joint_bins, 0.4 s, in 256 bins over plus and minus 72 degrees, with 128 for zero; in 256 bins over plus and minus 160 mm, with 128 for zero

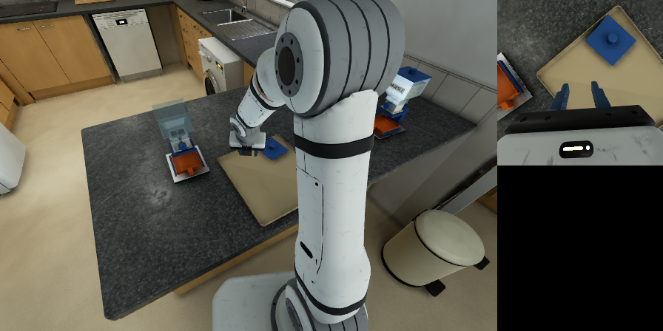R joints -13 18 122 -26 20 46, 561 82 1013, 39 -7 -92, -18 -98 0, 43. Torso joints 539. Camera 1 142 1568, 66 -7 -74, -11 -99 0

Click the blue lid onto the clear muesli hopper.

142 137 114 126 135 138 99 128
